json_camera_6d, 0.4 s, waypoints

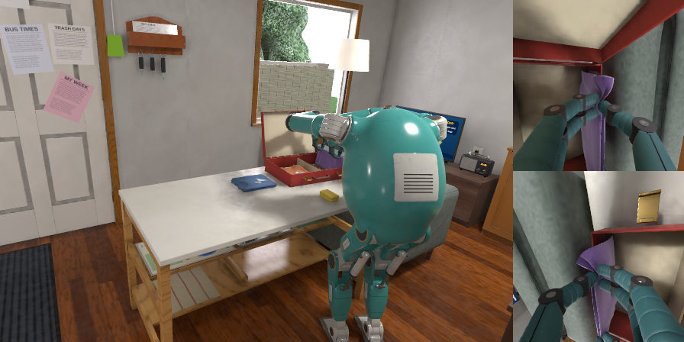R 483 -91 1940, 27 77 58, -84 48 -25, 0, tips 0 -10 145, 12 6 146, -12 6 146. L 410 -146 2071, 27 77 57, 84 -48 25, 0, tips 0 8 145, 12 -7 146, -12 -7 146. Base. Camera 684, 6 -94 -34
{"right": {"position": [0.483, -0.091, 1.940], "rotation": [0.471, 0.418, -0.777, -0.841, 0.479, -0.252], "gripper": 0.000, "thumb": [0.000, -0.010, 0.145], "index": [0.012, 0.006, 0.146], "middle": [-0.012, 0.006, 0.146]}, "left": {"position": [0.410, -0.146, 2.071], "rotation": [-0.471, -0.414, 0.779, 0.840, -0.482, 0.251], "gripper": 0.000, "thumb": [0.000, 0.008, 0.145], "index": [0.012, -0.007, 0.146], "middle": [-0.012, -0.007, 0.146]}, "base": [0.000, 0.000, 0.000]}

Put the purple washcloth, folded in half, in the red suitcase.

{"right": {"position": [0.439, -0.045, 1.933], "rotation": [0.456, 0.424, -0.782, -0.879, 0.352, -0.322], "gripper": 0.000, "thumb": [0.000, 0.013, 0.132], "index": [0.012, -0.012, 0.137], "middle": [-0.012, -0.012, 0.136]}, "left": {"position": [0.365, -0.101, 2.064], "rotation": [-0.457, -0.428, 0.780, 0.879, -0.350, 0.323], "gripper": 0.000, "thumb": [0.000, -0.016, 0.131], "index": [0.012, 0.011, 0.137], "middle": [-0.012, 0.012, 0.137]}, "base": [0.000, 0.000, 0.000]}
